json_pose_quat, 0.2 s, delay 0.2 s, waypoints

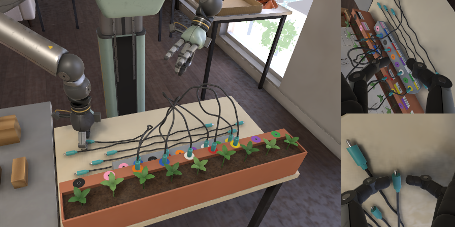R 453 -268 5, 0 -1 -100, -96 29 0, 24, tips 0 -22 129, 23 100 131, 0 20 131, -23 102 129. L 460 63 249, 34 -53 -78, -57 54 -62, 28, tips 0 24 145, 23 -102 129, 0 -21 146, -23 -102 129. Base. Camera 1162 -278 711, -70 32 -64, 36 93 7
{"right": {"position": [0.453, -0.268, 0.005], "rotation": [0.006, 0.595, -0.804, 0.004], "gripper": 0.024, "thumb": [0.000, -0.022, 0.129], "index": [0.023, 0.100, 0.131], "middle": [0.000, 0.020, 0.131], "ring": [-0.023, 0.102, 0.129]}, "left": {"position": [0.460, 0.063, 0.249], "rotation": [0.062, -0.347, 0.876, -0.329], "gripper": 0.028, "thumb": [0.000, 0.024, 0.145], "index": [0.023, -0.102, 0.129], "middle": [0.000, -0.021, 0.146], "ring": [-0.023, -0.102, 0.129]}, "base": [0.000, 0.000, 0.000]}

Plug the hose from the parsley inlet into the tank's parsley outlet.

{"right": {"position": [0.453, -0.268, 0.000], "gripper": 0.023, "thumb": [0.000, -0.022, 0.128], "index": [0.023, 0.103, 0.128], "middle": [0.000, 0.020, 0.130], "ring": [-0.023, 0.103, 0.129]}, "left": {"rotation": [0.064, -0.345, 0.877, -0.328], "middle": [0.000, -0.022, 0.146], "ring": [-0.023, -0.103, 0.129]}}
